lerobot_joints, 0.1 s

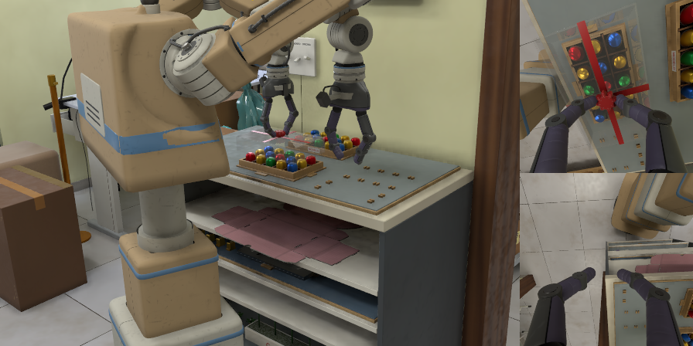R joints 131 38 -118 128 -70 24 71, 316 -261 182, 0 0 -100, -26 96 0, 30, tips 0 -24 146, 0 23 146. L joints 116 20 -121 101 -64 19 -4, 398 195 116, 0 0 -100, 99 12 0, 23, tips 0 20 146, 0 -20 146. Torso joints 552. Base. Camera -339 -1240 550, 40 86 -32, 90 -44 -4
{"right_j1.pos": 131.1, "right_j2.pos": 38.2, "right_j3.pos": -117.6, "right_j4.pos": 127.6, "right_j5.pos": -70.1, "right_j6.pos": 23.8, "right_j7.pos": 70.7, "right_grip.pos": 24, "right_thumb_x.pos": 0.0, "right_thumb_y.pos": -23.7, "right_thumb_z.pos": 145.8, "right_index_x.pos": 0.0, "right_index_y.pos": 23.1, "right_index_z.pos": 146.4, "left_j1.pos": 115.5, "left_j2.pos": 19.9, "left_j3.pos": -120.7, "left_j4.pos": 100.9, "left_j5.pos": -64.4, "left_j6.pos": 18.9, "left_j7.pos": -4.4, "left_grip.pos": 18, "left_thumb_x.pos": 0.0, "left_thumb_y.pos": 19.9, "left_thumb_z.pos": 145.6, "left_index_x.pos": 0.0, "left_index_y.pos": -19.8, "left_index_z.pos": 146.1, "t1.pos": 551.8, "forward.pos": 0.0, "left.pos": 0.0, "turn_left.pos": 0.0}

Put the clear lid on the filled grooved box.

{"right_j1.pos": 131.1, "right_j2.pos": 38.2, "right_j3.pos": -117.6, "right_j4.pos": 127.6, "right_j5.pos": -70.1, "right_j6.pos": 23.8, "right_j7.pos": 70.7, "right_grip.pos": 24, "right_thumb_x.pos": 0.0, "right_thumb_y.pos": -23.1, "right_thumb_z.pos": 145.7, "right_index_x.pos": 0.0, "right_index_y.pos": 22.7, "right_index_z.pos": 146.4, "left_j1.pos": 115.2, "left_j2.pos": 19.8, "left_j3.pos": -120.7, "left_j4.pos": 100.7, "left_j5.pos": -64.2, "left_j6.pos": 18.8, "left_j7.pos": -4.6, "left_grip.pos": 7, "left_thumb_x.pos": 0.0, "left_thumb_y.pos": 4.1, "left_thumb_z.pos": 139.7, "left_index_x.pos": 0.0, "left_index_y.pos": 3.2, "left_index_z.pos": 137.0, "t1.pos": 551.8, "forward.pos": 0.0, "left.pos": 0.0, "turn_left.pos": 0.0}
